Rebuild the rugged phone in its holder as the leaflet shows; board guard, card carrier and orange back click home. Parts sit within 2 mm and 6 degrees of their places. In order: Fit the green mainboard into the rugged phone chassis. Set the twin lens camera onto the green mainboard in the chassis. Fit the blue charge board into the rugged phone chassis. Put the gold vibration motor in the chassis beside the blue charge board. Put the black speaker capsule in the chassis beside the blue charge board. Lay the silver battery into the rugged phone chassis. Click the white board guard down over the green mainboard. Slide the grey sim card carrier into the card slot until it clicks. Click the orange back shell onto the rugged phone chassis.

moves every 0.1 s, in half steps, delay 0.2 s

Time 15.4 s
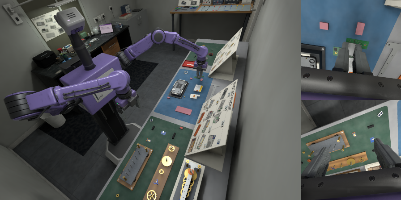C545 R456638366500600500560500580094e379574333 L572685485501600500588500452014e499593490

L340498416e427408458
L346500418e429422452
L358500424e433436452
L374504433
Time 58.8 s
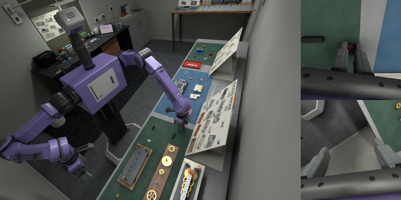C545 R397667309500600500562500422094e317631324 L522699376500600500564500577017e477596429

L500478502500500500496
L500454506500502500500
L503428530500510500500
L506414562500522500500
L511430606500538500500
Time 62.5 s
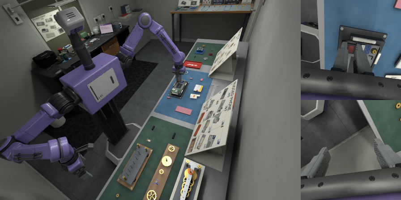C545 R397667309500600500562500422094e317631324 L533691488500600500588500452017e480573506

hold
L500500500
hold
hold
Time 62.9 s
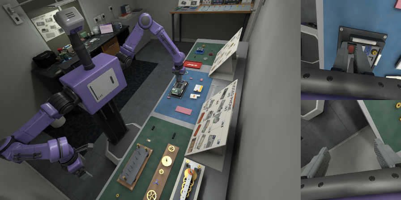C545 R397667309500600500562500422094e317631324 L533691488500600500588500452017e481573505

hold
hold
hold
L500500500500500500510
L500500500500500500505
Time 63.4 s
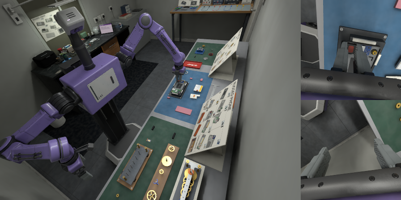C545 R397667309500600500562500422094e317631324 L533691488500600500588500452017e481573505

hold
L500496500
L500492500500500500508
L500480500e490486492
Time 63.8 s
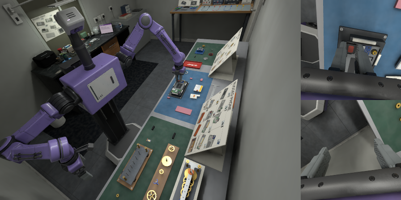C545 R397667309500600500562500422094e317631324 L533691488500600500588500452022e481573505

L498468500500500500519e484478484
L498460500e479470475
L498460500e479472473
L500470500e485480480
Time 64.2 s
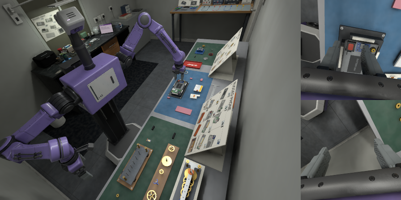C545 R397667309500600500562500422094e317631324 L533688488500600500588500452046e479572505

Le490488488
hold
hold
hold
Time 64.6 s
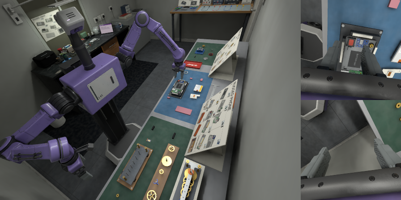C545 R397667309500600500562500422094e317631324 L533684488500600500588500452046e477568501

hold
L516500488500500500504
L537500475500500500514
L565500456
L588502440500500500511
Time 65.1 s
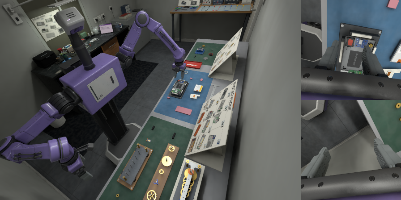C545 R397667309500600500562500422094e317631324 L534684487500600500588500452060e477568501

L608502425
L618502417500500500508
L616502417
L608506423498500498505
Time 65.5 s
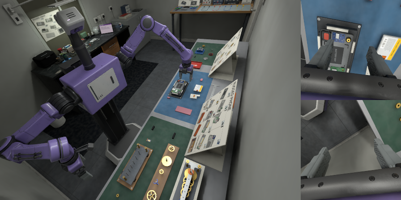C545 R397667309500600500562500422094e317631324 L548684478500600500588500452079e485573496

L590514436
L569524450
L545532469
L524534483
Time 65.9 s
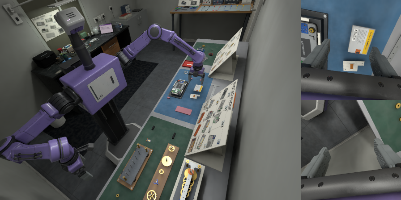C545 R397667309500600500562500422094e317631324 L564685467500600500588500452084e495585487

L510526494
L502514498500500500500
hold
hold
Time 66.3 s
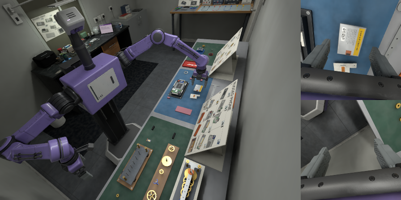C545 R397667309500600500562500422094e317631324 L569690464500600500588500452084e499592483

hold
L500516502500498500484
L500532506500498500483
L500540506
L500536504
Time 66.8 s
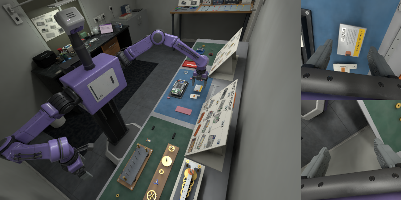C545 R397667309500600500562500422094e317631324 L569691464500600500588500453067e499592483

L500524502
hold
hold
hold
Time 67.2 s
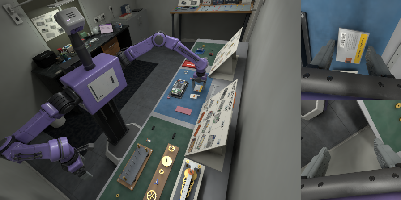C545 R397667309500600500562500422094e317631324 L569696464500600500588500453067e501595483

hold
L500500500500500500487
hold
hold
hold
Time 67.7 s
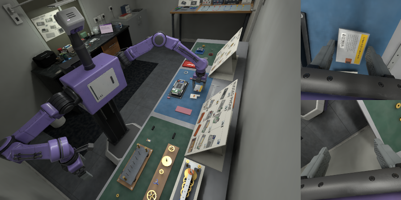C545 R397667309500600500562500422094e317631324 L569697464500600500588500453057e501596483

L498488500500500500496
L498468500
L484444504
L456426511
L417430520
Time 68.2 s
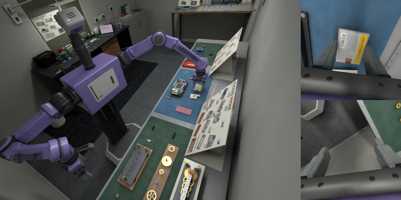C545 R397667309500600500562500422094e317631324 L568694464500600500588500453057e500595483

L381452529500502500500
L359476534
L357492536
L371502531
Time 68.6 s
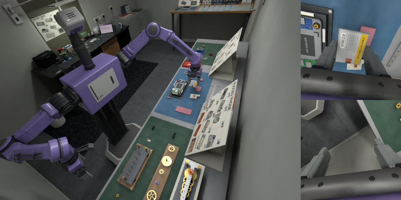C545 R397667309500600500562500422094e317631324 L556685467501600500588499453057e493582488

L389512527
L417522520
L450532513
L476530505
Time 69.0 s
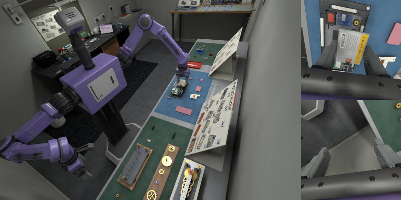C545 R397667309500600500562500422094e317631324 L535686472501600500588499452057e481569493

L492522502
hold
hold
hold
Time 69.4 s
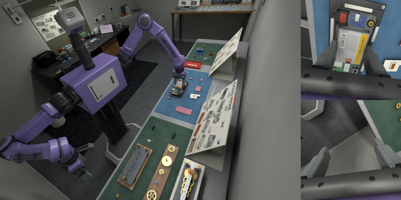C545 R397667309500600500562500422094e317631324 L532689473500600500588500452057e482570493

hold
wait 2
L502500500
L500502500
L500506500
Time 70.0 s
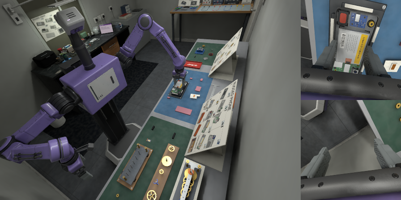C545 R397667309500600500562500422094e317631324 L532690473500600500588500452057e482570492

L500508500
L500510500
L500508500
L500508500
L500508500
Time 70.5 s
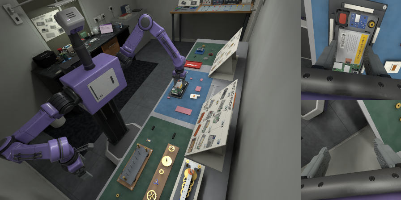C545 R397667309500600500562500422094e317631324 L532691473500600500588500452057e483571492

L500510500
L500512500
hold
L502500500
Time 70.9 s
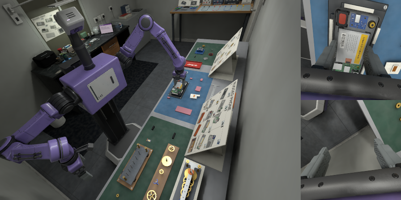C545 R397667309500600500562500422094e317631324 L532692473500600500588500452057e483571492

hold
hold
hold
hold
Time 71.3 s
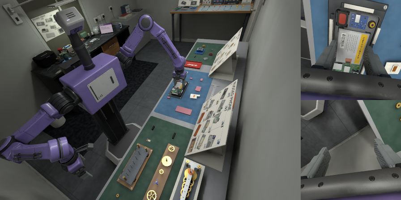C545 R397667309500600500562500422094e317631324 L532691473500600500588500452057e483571492

L500502500
L500502500500500500510
L500502500500500500505
hold
hold
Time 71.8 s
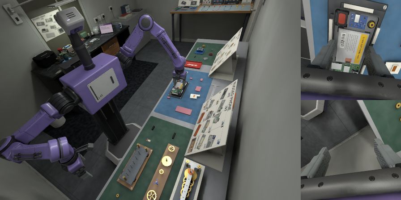C545 R397667309500600500562500422094e317631324 L532691473500600500588500452067e483571492

L500500500
L500496500
L500490500500500500508
L500478500
L498466500500500500514
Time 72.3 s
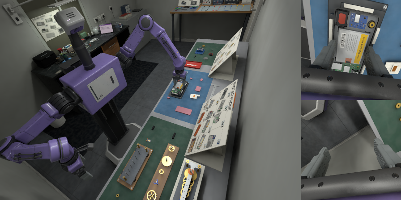C545 R397667309500600500562500422094e317631324 L532691473500600500588500452065e483571492

L498460500
L500460500
L500472500
hold
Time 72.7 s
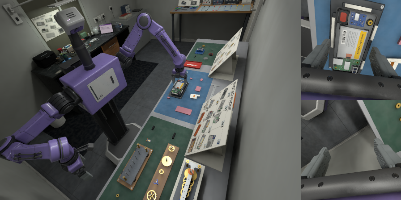C545 R397667309500600500562500422094e317631324 L532686473500600500588500452084e481569493

hold
hold
L512500486500498500495
L525500469500496500485
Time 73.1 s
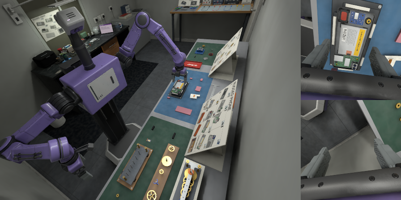C545 R397667309500600500562500422094e317631324 L532684473500600500588500452084e479567493

L545500443500492500500
L560502424500490500474
L574502406500488500500
L581502396500486500489
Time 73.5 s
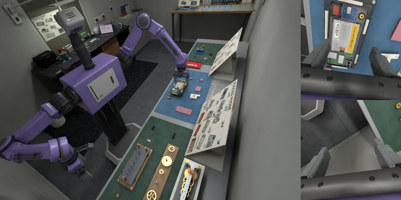C545 R397667309500600500562500422094e317631324 L536684468500600500589500455076e481569491

L579504396500486500500
L570508404498488500496
L558518421498490498500
L544528441498492498500
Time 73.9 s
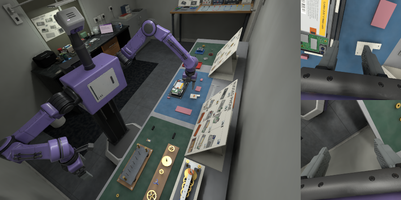C545 R397667309500600500562500422094e317631324 L549684452499600501592501461045e488575480

L527534465
L514534482
L506526494
hold
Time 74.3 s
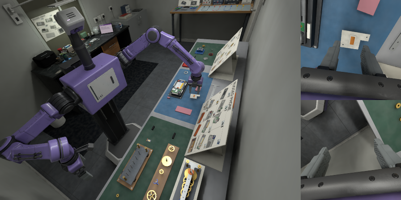C545 R397667309500600500562500422094e317631324 L555688443500600500594501465046e494583472

hold
hold
hold
L500502502500500500484
L500506502
